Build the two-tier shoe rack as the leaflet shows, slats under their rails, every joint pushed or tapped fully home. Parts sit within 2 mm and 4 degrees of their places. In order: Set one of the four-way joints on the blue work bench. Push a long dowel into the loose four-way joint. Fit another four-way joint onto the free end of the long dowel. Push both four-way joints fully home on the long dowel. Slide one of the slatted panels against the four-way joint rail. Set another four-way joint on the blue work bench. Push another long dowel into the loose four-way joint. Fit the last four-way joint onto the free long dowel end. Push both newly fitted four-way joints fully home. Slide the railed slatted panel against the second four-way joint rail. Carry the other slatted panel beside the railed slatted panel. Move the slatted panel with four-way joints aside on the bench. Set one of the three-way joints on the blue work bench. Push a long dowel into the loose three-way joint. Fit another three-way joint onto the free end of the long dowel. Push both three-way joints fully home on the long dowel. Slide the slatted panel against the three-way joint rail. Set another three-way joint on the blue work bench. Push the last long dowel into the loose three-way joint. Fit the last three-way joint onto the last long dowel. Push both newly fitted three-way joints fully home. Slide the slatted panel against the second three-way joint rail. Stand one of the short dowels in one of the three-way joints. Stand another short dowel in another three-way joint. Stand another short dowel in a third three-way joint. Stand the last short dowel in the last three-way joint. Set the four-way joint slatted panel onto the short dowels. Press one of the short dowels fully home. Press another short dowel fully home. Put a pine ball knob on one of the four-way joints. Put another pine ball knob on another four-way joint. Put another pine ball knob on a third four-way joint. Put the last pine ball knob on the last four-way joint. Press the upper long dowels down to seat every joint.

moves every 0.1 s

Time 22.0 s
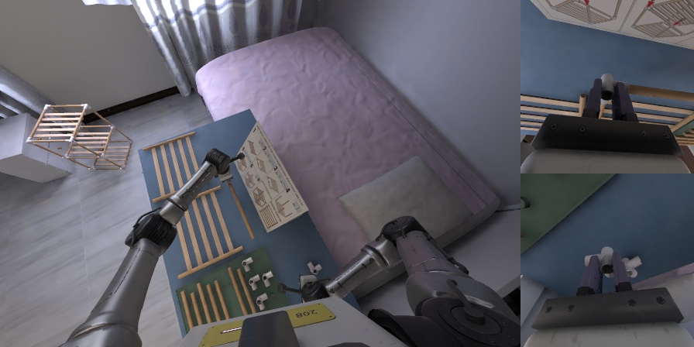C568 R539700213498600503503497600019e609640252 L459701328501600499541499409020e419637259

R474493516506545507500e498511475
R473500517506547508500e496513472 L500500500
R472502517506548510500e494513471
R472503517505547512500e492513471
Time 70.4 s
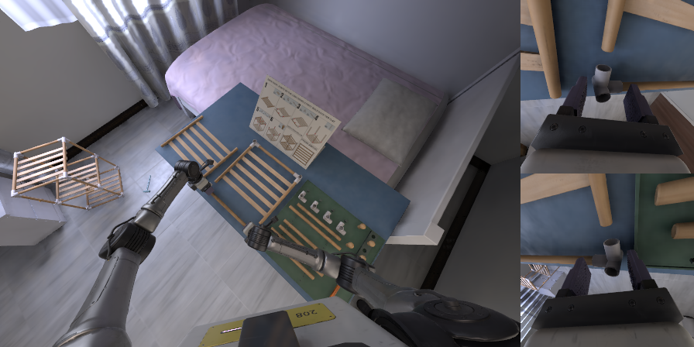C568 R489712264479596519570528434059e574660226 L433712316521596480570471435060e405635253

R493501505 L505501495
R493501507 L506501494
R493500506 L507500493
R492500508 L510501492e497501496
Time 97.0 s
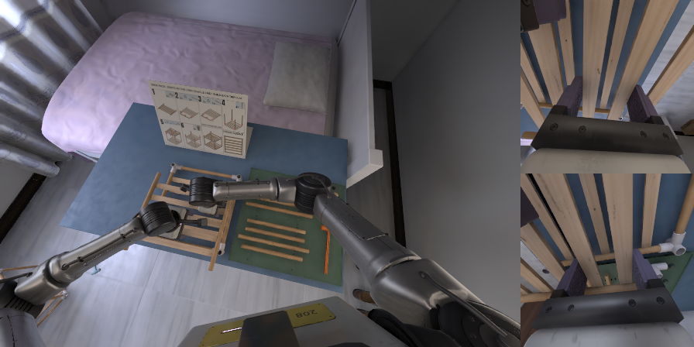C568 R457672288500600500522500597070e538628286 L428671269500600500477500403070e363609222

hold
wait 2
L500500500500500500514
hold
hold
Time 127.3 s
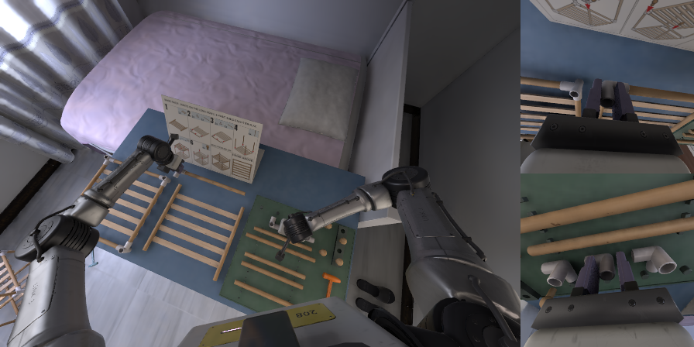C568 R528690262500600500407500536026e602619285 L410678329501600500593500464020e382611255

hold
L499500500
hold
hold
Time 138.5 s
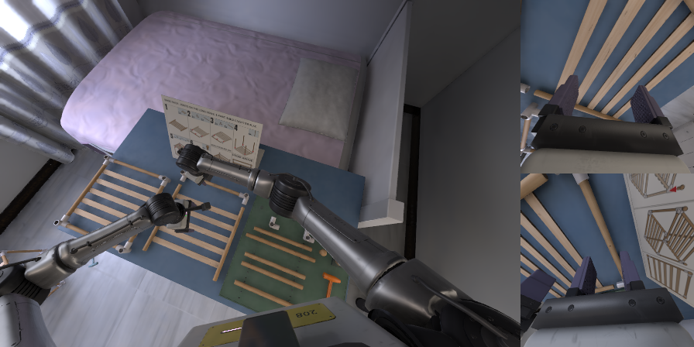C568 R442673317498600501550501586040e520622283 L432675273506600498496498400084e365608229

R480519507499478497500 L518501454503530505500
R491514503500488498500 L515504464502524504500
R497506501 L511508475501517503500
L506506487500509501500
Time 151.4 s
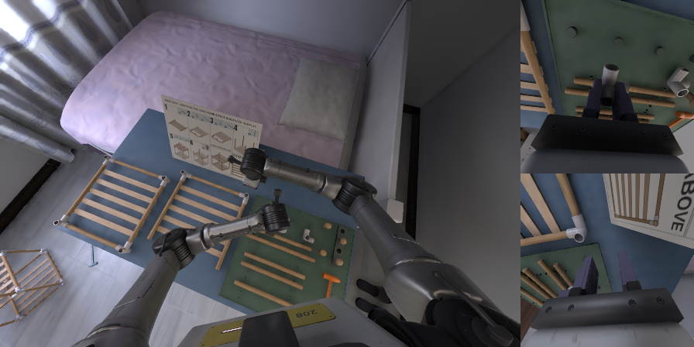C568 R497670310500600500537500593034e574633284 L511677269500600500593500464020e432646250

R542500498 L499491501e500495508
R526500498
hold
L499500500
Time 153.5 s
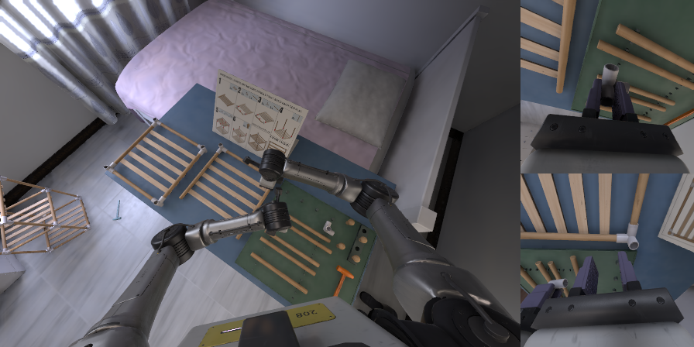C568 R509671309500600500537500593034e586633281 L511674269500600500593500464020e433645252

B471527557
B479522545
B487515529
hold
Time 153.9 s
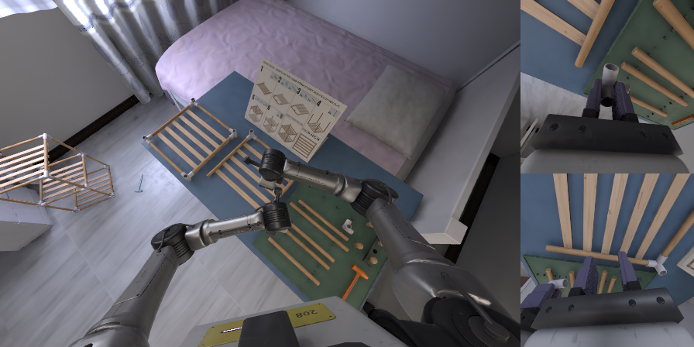C568 R509671309500600500537500593034e586633281 L510674269500600500593500464020e433645252

hold
hold
hold
hold
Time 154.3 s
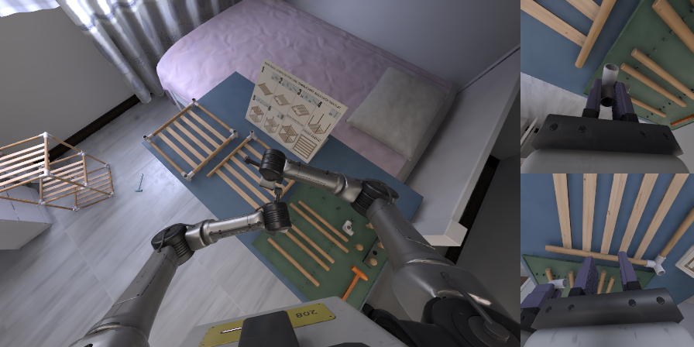C568 R509671309500600500537500593034e586633281 L511674269500600500593500464020e433645252

hold
hold
hold
R523502503500503500491
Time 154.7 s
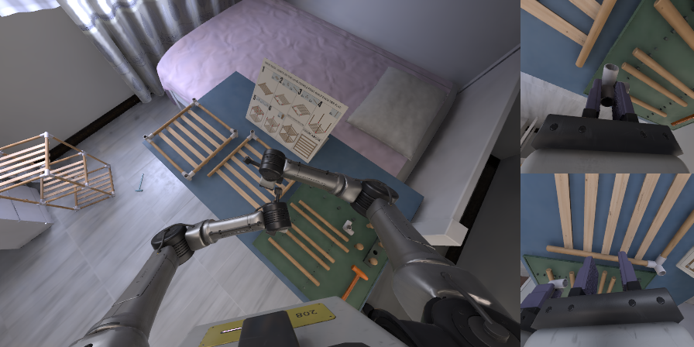C568 R509671309500600500537500593034e586633281 L511674269500600500593500464020e433645252

R547504504500506500500
R562505497500508500500
R563505488500508500500
R559506477500508500500
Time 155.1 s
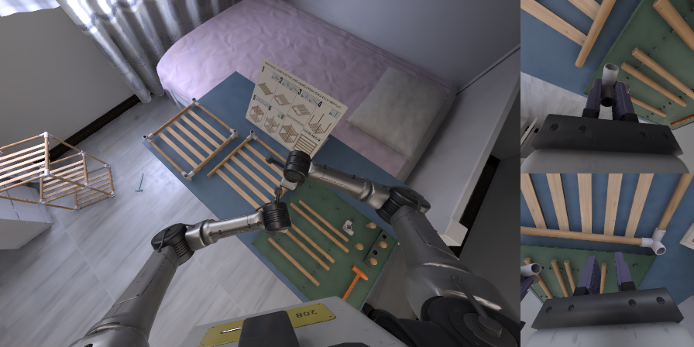C568 R532672307500600500547500588025e606629272 L511674269500600500593500464020e432645252

R556507468500509500500
R552507461500509500500
R548507456500508499500
R541507450499508499500
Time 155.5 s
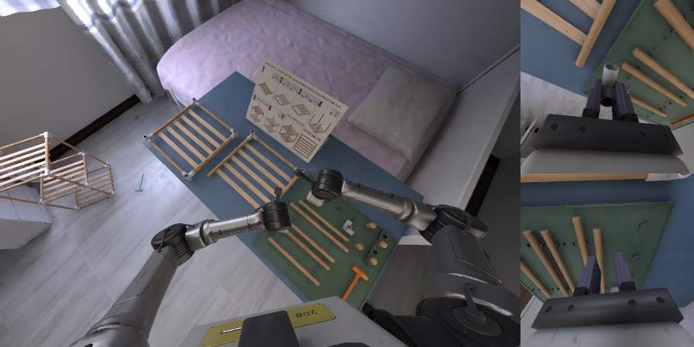C568 R554675291500600501557499582025e628621256 L511674269500600500593500464020e432645252

R532507446499508500500
R520507446500508500500
R510509451500507500500
R504515467500505500500
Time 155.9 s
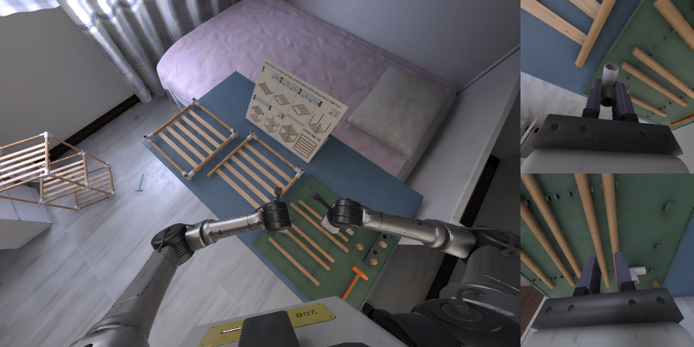C568 R564679268500600501567499575025e639614242 L511674269500600500593500464020e432645252

R501520482
R501515493499501500500
hold
hold
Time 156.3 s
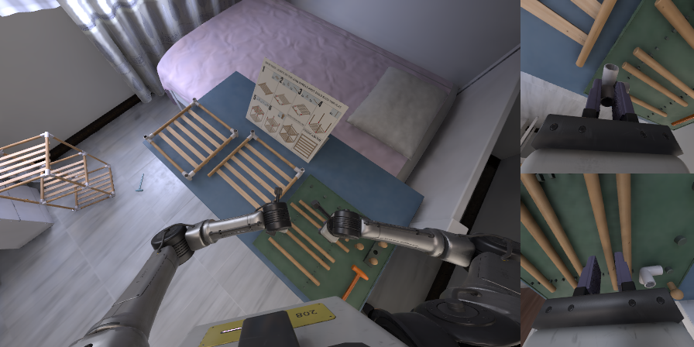C568 R564684263500600500568500573025e639615239 L511674269500600500593500464020e433645252

hold
hold
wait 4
R499500501
hold
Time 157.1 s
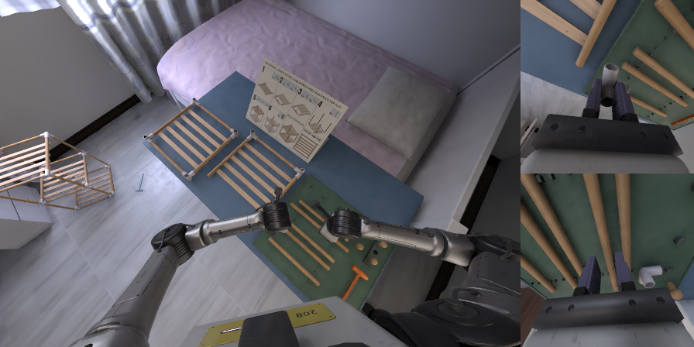C568 R564684263500600500568500573025e639615239 L511674269500600500593500464020e433645252

hold
hold
R501515499
R502529499
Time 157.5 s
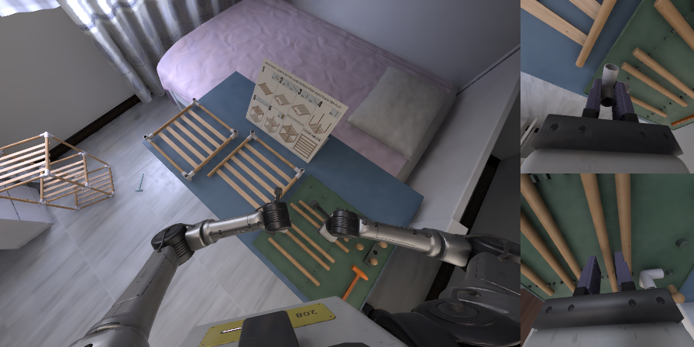C568 R564688263500600500568500573025e638616239 L511674269500600500593500464020e432645252

R501528498
R500517499501500500475
R500508500
hold
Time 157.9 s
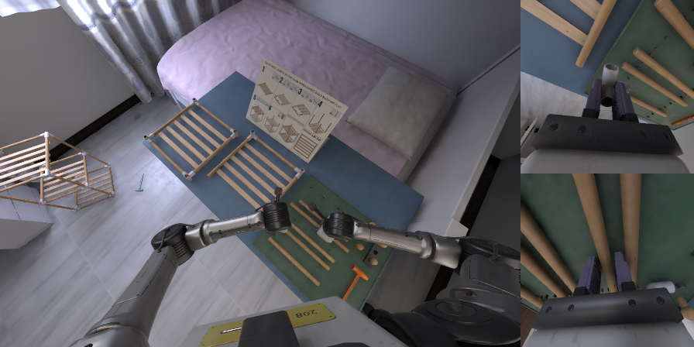C568 R564695263500600500568500573025e636620237 L511674269500600500593500464020e433645252

R500501501
hold
R500500500
hold
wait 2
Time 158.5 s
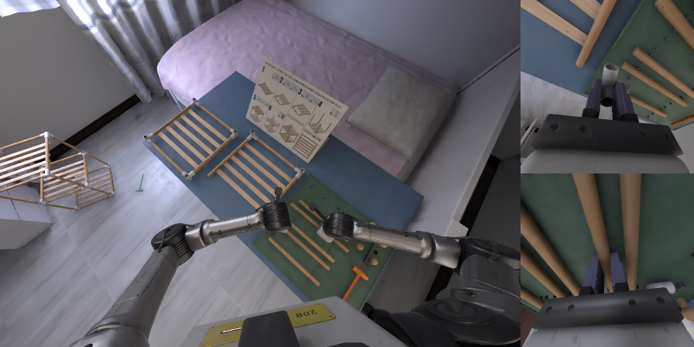C568 R564695263500600501568500573014e636620237 L511674269500600500593500464020e433645252

R500487500 L478499509e476488511
R498473500 L456499519e455480512
R485466503 L441498527
R472468503 L440498526
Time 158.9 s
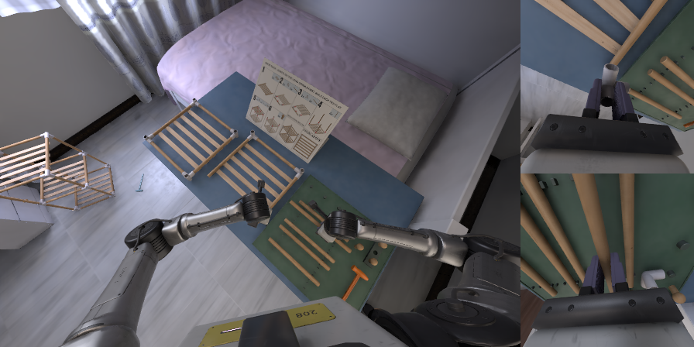C568 R561684264500600501568499573014e637618239 L493674278500600500593500464020e418639255

R457478503e471531517 L439499525500499500500
R444489504 L439499526
R437496506 L438498528
R437498506 L439498527
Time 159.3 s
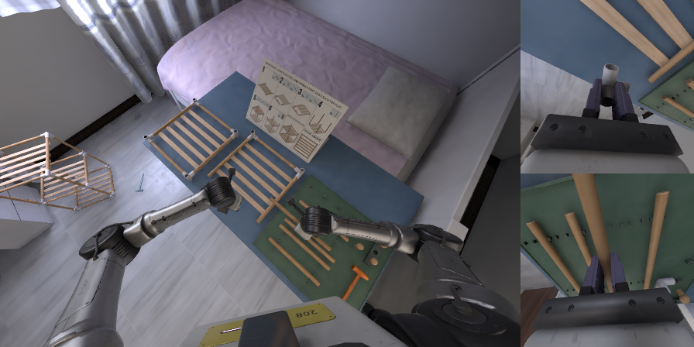C568 R537680266500600500568500573014e620634247 L467673289500600500594500465020e397631251

R439499505 L440498526
R439498505 L441498526
R438498505 L440499526500499501500
R439498506 L441499526
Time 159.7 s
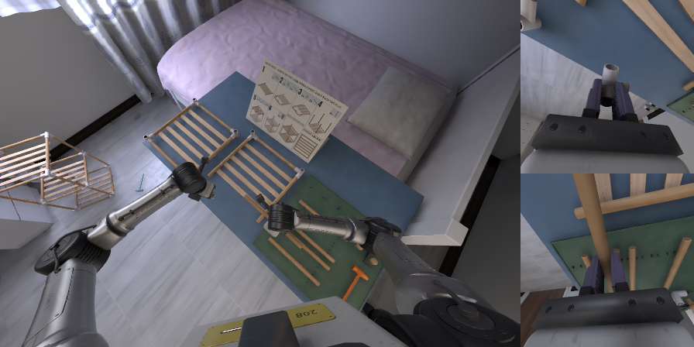C568 R511679269500600500568499573014e593648254 L441673301500600500594500466020e383622246

R439499505 L446500524
R439498505500499501500 L453503520
R439498505e440501513 L466509514
R440499506 L480514509
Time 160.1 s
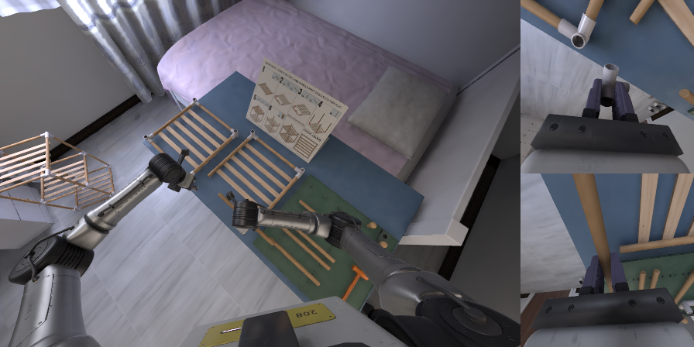C568 R484678272500600500568500574014e566651260 L424675309500600500594500466020e377616244

R447500507 L492511504
R455503507
R466507509
R477509510
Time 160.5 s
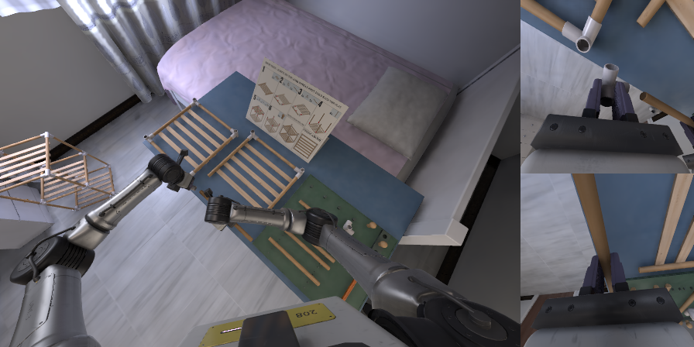C568 R466680276500600500568500574014e547649263 L423677310499600500594501466020e377617244

R489507507
hold
hold
L500500500
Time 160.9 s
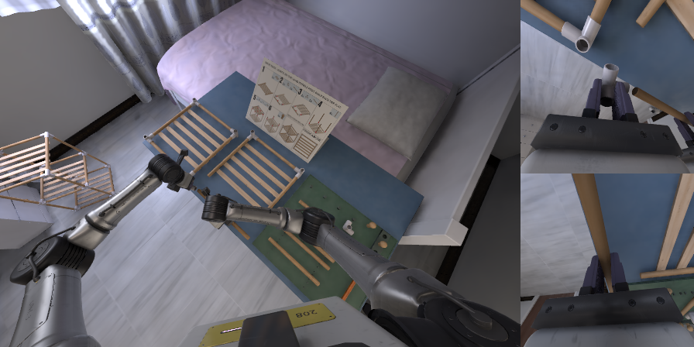C568 R465681277500600500568500574014e544648263 L423677310500600500594500466020e377617244

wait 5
L499500501
hold
hold
hold
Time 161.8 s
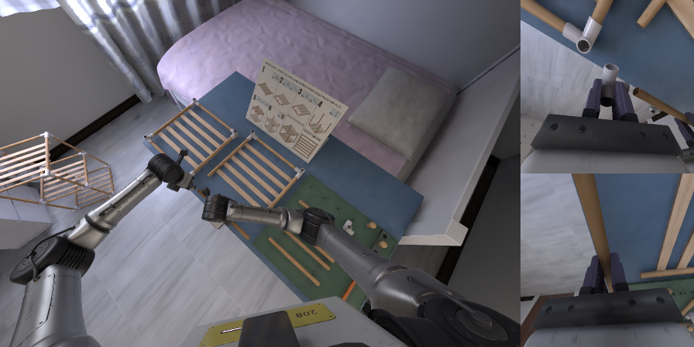C568 R465681277500600500568500573014e544648263 L422677310500600500594500466020e377617244

L505500496500500499500
L508500492
L506500493
L503500498
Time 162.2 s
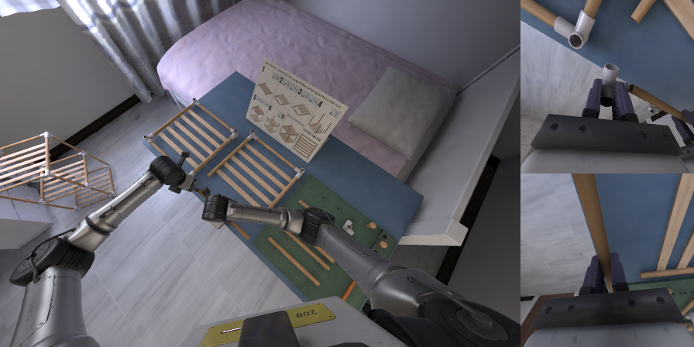C568 R465681277500600500568500573014e544648263 L425677308500600500594500466020e377617243

L503500503
L505500506500501500500
L506500506500505500500
L506500505500510500500
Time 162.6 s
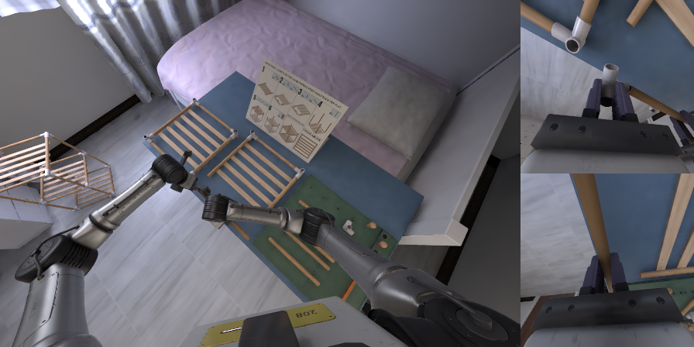C568 R465681277500600500569500573014e544648263 L426677310500600500593500463020e379618245

R499500499500498500500 L505500503500513499500
L504500502500513499500
L504499502501513499500
L505499502501513500500
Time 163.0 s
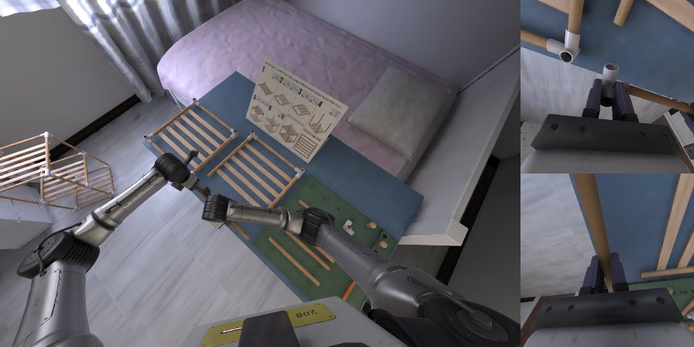C568 R465682277500600501569500573014e544648263 L428677310500600500584500446020e379617246

L505500502500513500500
R499500500 L505500502500513499500
R497500501 L504500500500508499500
R496500502 L504500497499502498500
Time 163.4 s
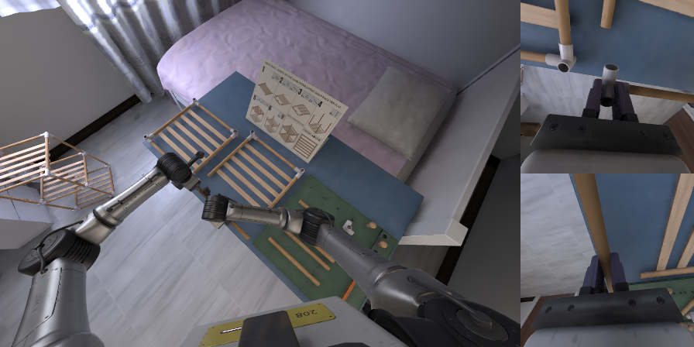C568 R465682277500600501569500573014e544648263 L429677311500600499573499432020e380617247

R496499502500499501500 L504500495499500498500
R496499502501499501500 L503500495499500498500
L504500495
R497499503
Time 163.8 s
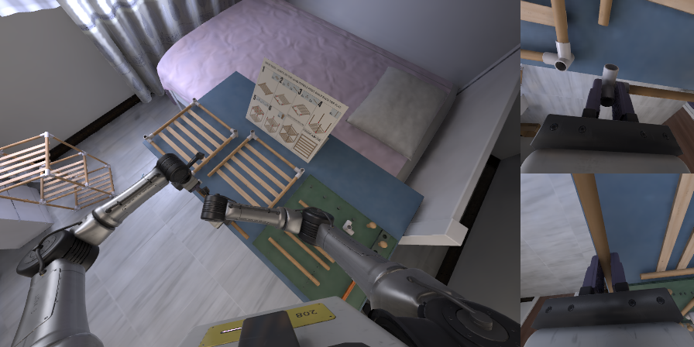C568 R464682278500600501568499573014e543648263 L429677310501600499573499432020e379617247

hold
hold
R497500503500500501520
L504501497
R498499502
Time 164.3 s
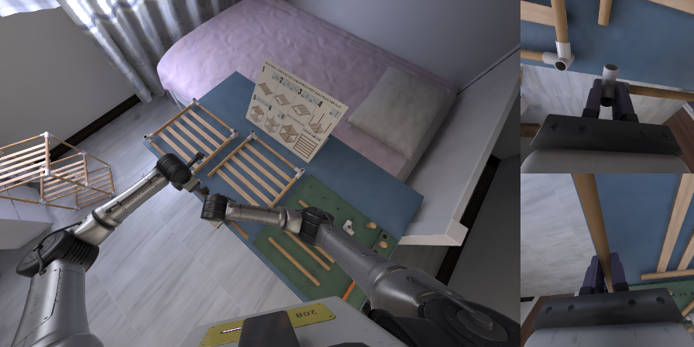C568 R464682278499600501568500573014e543648263 L430677310501600499573499432020e379617247

hold
hold
hold
hold
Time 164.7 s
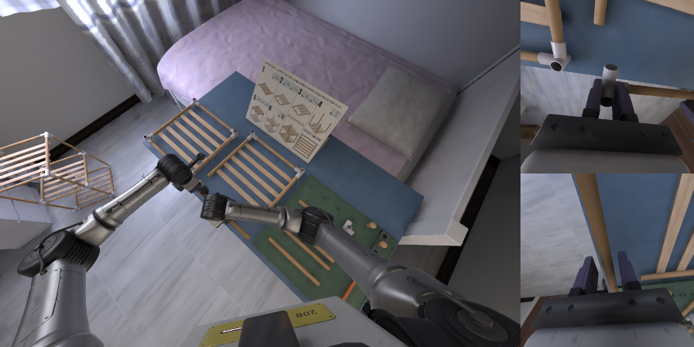C568 R463681278499600501568500573034e543648264 L431677309502600498573497432020e380617247

hold
R500486500
R503473500500500500516
R518471499e513498509
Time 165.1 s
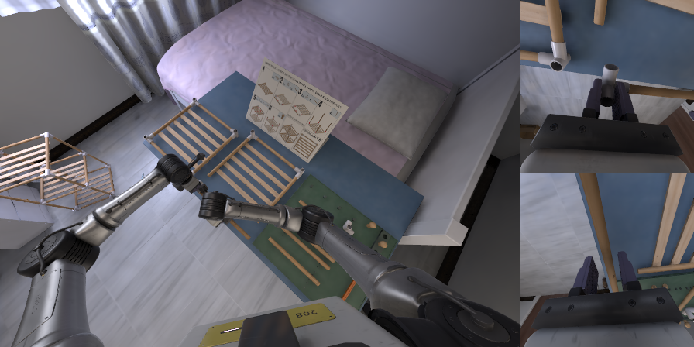C568 R464674278498600501568500573034e543647265 L430677309502600498573497432020e380617247

R536477497e533495519
R553488495e553488529
R561498495e564479534
R564503495e568472533
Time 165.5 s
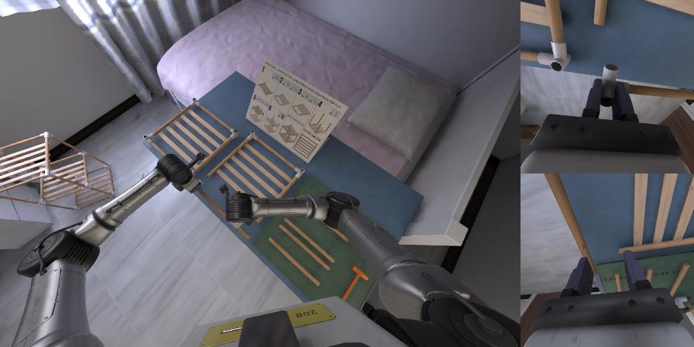C568 R486670276499600502568500573050e563642275 L431677309502600498573497432020e379617247

R565503494e567476519
R565503493499500499500e566483501
R564504492
R564504493
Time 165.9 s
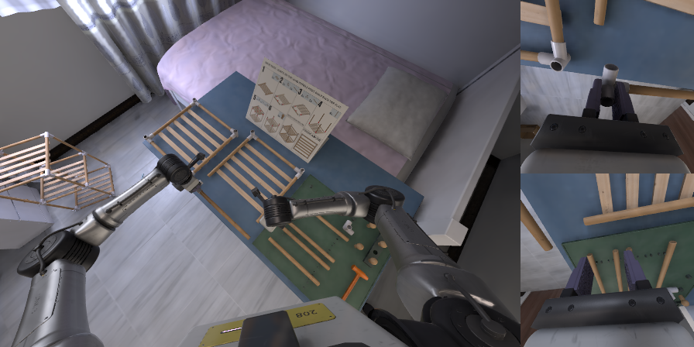C568 R514671272499600501568500574050e592634277 L431677309502600498573497432020e380617247

R564503494 L499500501
R563503495 L491501509500500501500
R562503494 L483503515501500502500
R562503494 L486502512
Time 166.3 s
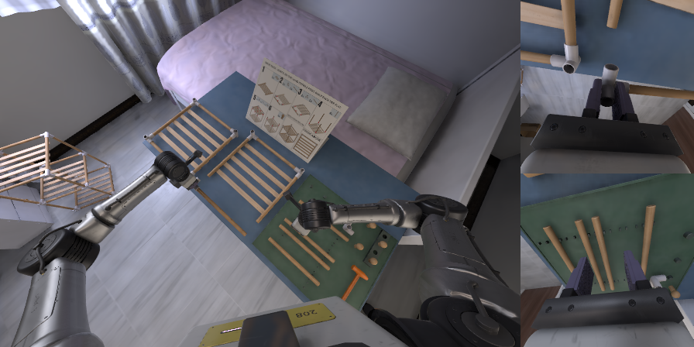C568 R541672269499600501568500574050e619623266 L426678313501600499573499432020e380616248

R563503494
R564503493499500499500 L500500500
R563502494
R562503495
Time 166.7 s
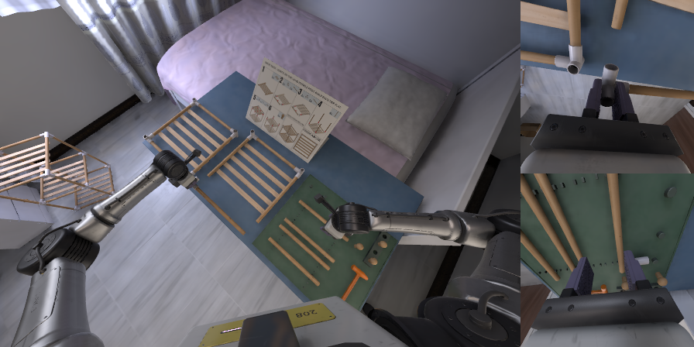C568 R568673266500600500568500574050e641603251 L426678313501600499573499432020e380616248

R561504495
R555505494
R546507495
R530514497
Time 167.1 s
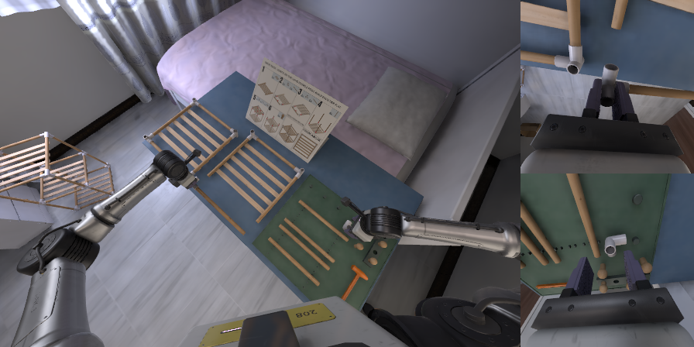C568 R590676263500600500568500574050e651582240 L426678313501600499573499432020e380616248

R516518499
R506513500
hold
hold
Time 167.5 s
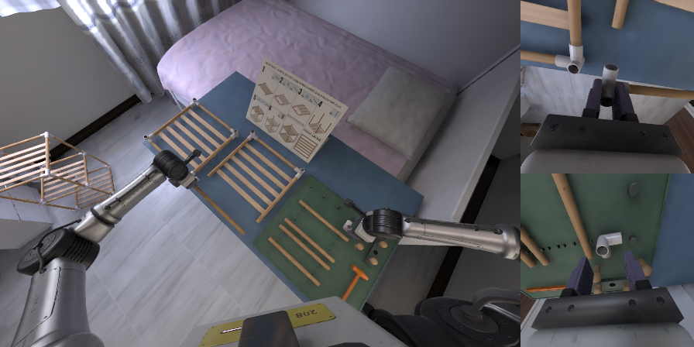C568 R592680263500600500568500574050e651582239 L426678313501600499573499432020e380616248

R499500500
hold
hold
hold
R493514503500500500484
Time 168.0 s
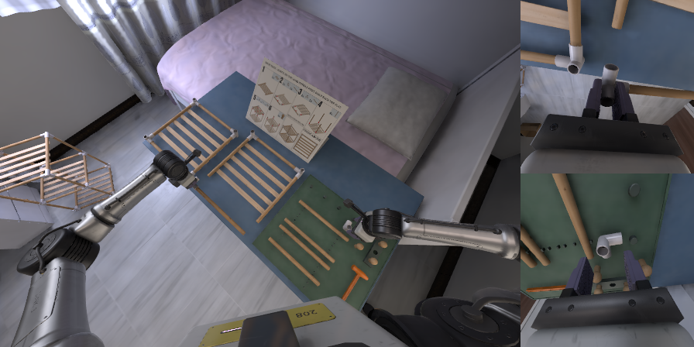C568 R592680263500600500568500574050e651582239 L426678313501600499573499432020e380616248

R487526505500501500500
R489525504
R497516501
R501508500
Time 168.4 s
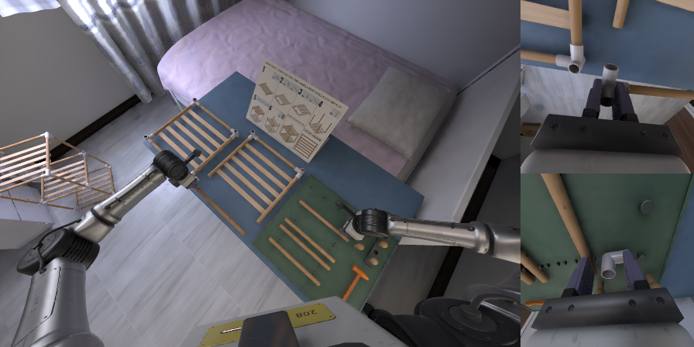C568 R588690264500600500568500573043e648592242 L426678313501600499573499432020e380616248

R501503500500500500460
R500501500500500500465
hold
hold
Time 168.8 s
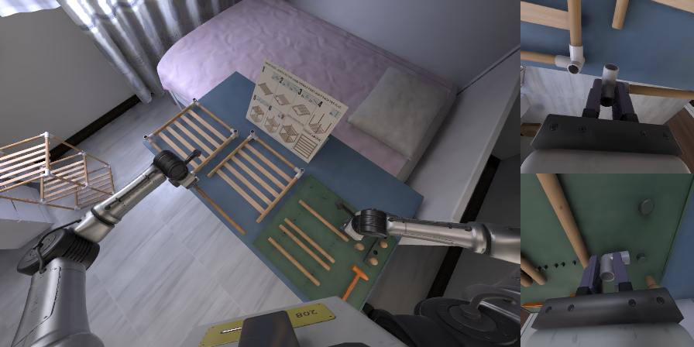C568 R589691264500600500568500573020e648592242 L426678313501600499573499432020e380616248

R500486499
R498472500500499500500
R487464507502493501500
R473465514503486503500
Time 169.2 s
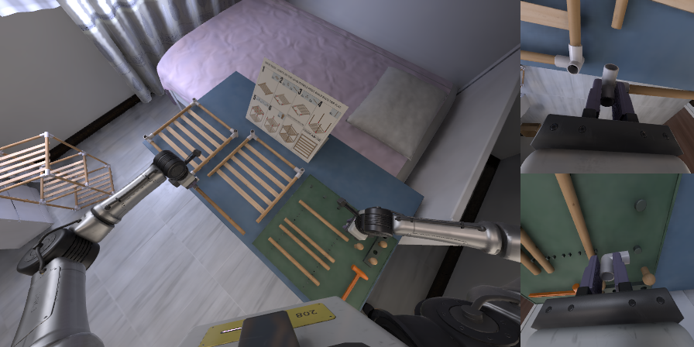C568 R587681265500600502565499576020e649587242 L426678313501600499573499432020e380616248

R455476519505479505500
R443487521507475506500
R436494514509473506500e476541527
R434497506510472505500
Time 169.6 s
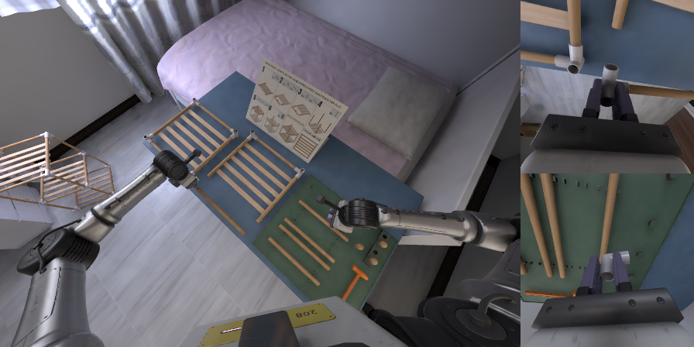C568 R565673273490599509536495593020e643599250 L426678313500600499573499432020e380616248

R434498497511472504500
R435499492511472504500
R435500488512473503500
R436501485513473503500e452542521
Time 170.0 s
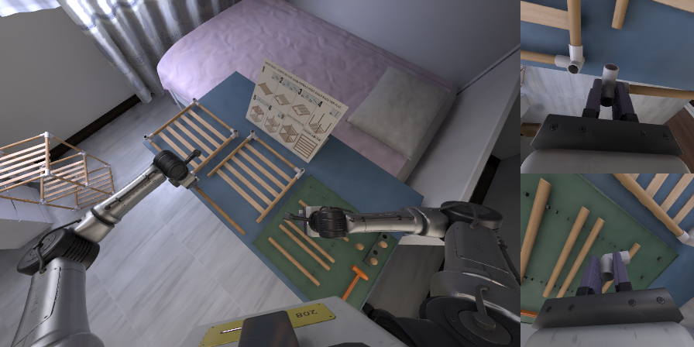C568 R536673271480596520496479598020e627619261 L426678313501600499573499432020e380616248

R437502480513474502500e449539519
R440503476514474501500
R445506469515474500500
R451510463515475500500
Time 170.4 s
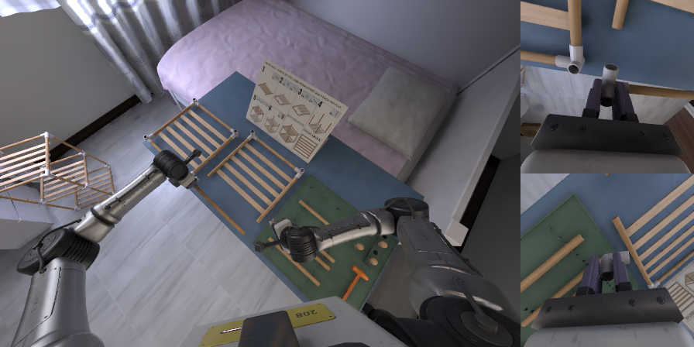C568 R510675262469590529460460582020e604635267 L426678314500600499573499432020e380616248

R458514464514478499500
R466516470513481499500
R475519486509487499500
R483520500504493500500e484504504
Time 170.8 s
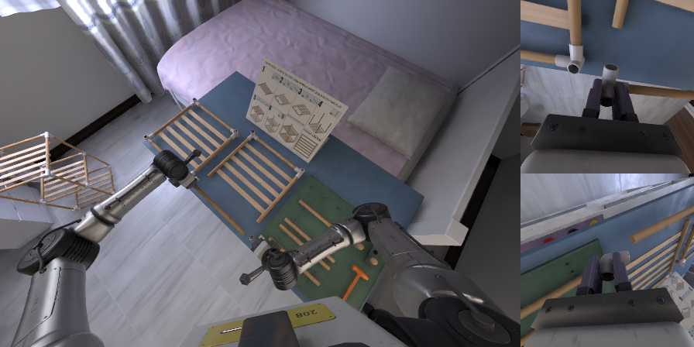C568 R495681250462585536439447559020e588644265 L426678313500600499573499432020e380616248

R491513505e492500505
hold
R501500500500500500500
hold
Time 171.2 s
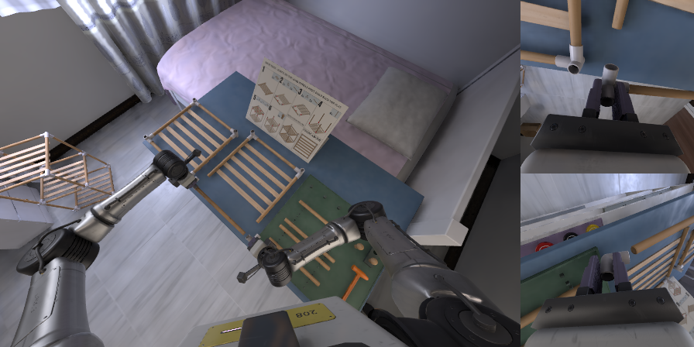C568 R492685251461585536438447557020e586644267 L426678313501600499573499432020e380616248

hold
hold
hold
R494506505
R489511509500499499500
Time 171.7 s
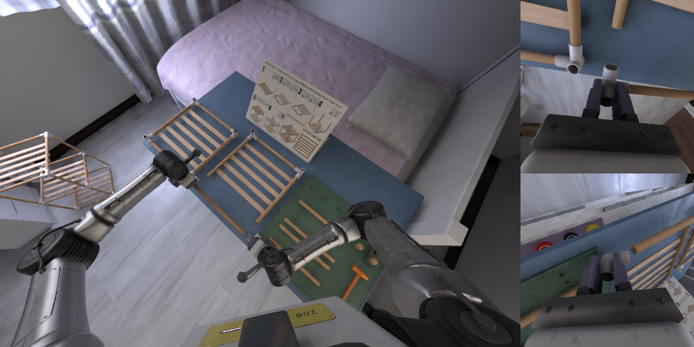C568 R492685252461585536438447557020e585644267 L426678313501600499573499432020e380616248

R490508508
hold
R500496500
R501492500499500499500
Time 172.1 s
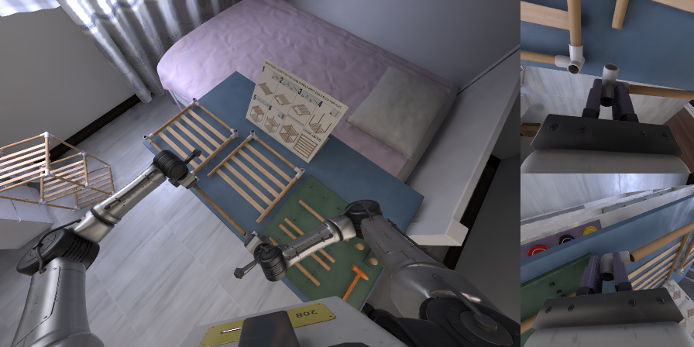C568 R489687254461585536437447557020e583644268 L426678313501600499573499432020e380616248

R499491501495500494500
R498492502490500489500
R498493502488500486500
R498494502488500486500
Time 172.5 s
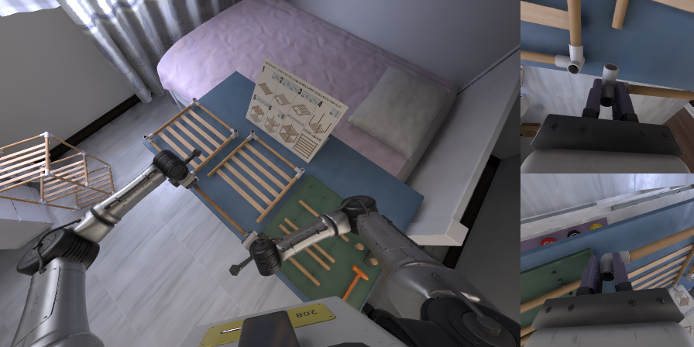C568 R489684255473593525431463562020e578643272 L426678313501600499573499432020e380616248

R498494501487500486500
R498494502487500486500
R498494503488500486500
R497496503489500487500 L500501500
